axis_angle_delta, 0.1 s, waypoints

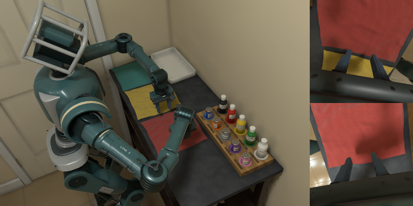R 412 -241 864, 0 27 -96, 100 -3 -1, 47. L 422 -37 867, 1 0 -100, -100 1 -1, 47. Base. Camera 64 -1005 1897, 22 69 -69, 91 -40 -11

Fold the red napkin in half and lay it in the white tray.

right position: -0.5 -1.4 0.0; rotation: 0.00 0.03 1.00 1.5
left position: 0.0 -1.4 0.0; rotation: -0.33 -0.49 0.81 0.5
base: -0.1 0.2 1.4
